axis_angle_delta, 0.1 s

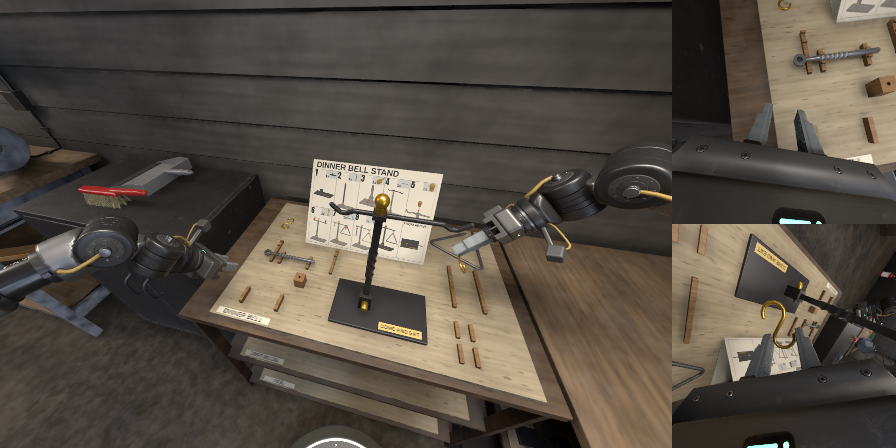R 482 -287 1013, 3 67 -74, -44 67 60, 31. L 554 314 879, 55 -25 -80, -55 -83 -12, 32. Base. Head 0 41. Camera 134 0 1397, 75 0 -66, 0 -100 0

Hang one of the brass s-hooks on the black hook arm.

right position: -1.3 0.1 2.4; rotation: 0.58 -0.68 0.44 10.3; gripper: 0.0
left position: 0.0 0.0 0.0
base: 0.0 0.0 0.0
